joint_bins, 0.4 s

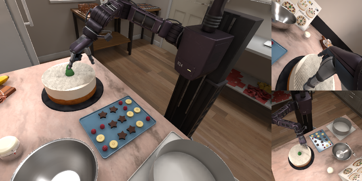R joints 113 48 -104 98 76 -65 51, 580 -177 187, 4 0 -100, 100 7 4, 61, tips 13 -10 103, 13 89 104, 5 37 63, -8 34 56, -18 33 50. Torso joints 613. Base. Camera 705 366 527, -47 -59 -66, -83 54 11

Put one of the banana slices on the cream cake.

123 106 133 169 114 130 161 154 128 132 129 127 122 129 128 128 127 128 128 128 128 128 128 128 128 128 128
